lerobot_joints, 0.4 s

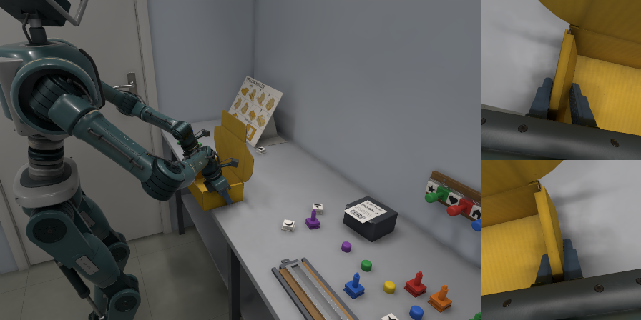R joints 46 33 -76 88 32 -66 -119, 511 -155 781, 40 -1 -92, 1 -100 2, 9. L joints 48 21 -78 86 28 -74 -112, 506 76 795, 42 4 -91, 2 -100 -4, 26. Torso joints 456. Base. Camera 108 -1113 1456, 38 81 -44, 90 -43 0
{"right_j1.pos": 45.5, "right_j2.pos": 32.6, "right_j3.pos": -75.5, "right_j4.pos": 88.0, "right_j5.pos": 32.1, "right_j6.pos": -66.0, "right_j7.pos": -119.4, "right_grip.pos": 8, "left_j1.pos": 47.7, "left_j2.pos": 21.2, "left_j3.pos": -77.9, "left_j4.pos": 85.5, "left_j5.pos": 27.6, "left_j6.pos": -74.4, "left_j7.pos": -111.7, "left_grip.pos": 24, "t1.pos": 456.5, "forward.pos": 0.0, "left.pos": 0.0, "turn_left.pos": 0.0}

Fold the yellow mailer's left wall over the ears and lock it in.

{"right_j1.pos": 44.5, "right_j2.pos": 31.6, "right_j3.pos": -76.8, "right_j4.pos": 87.0, "right_j5.pos": 27.5, "right_j6.pos": -65.6, "right_j7.pos": -117.3, "right_grip.pos": 1, "left_j1.pos": 48.0, "left_j2.pos": 22.1, "left_j3.pos": -78.0, "left_j4.pos": 86.2, "left_j5.pos": 27.4, "left_j6.pos": -75.3, "left_j7.pos": -111.8, "left_grip.pos": 15, "t1.pos": 455.4, "forward.pos": 0.0, "left.pos": -0.2, "turn_left.pos": 0.0}
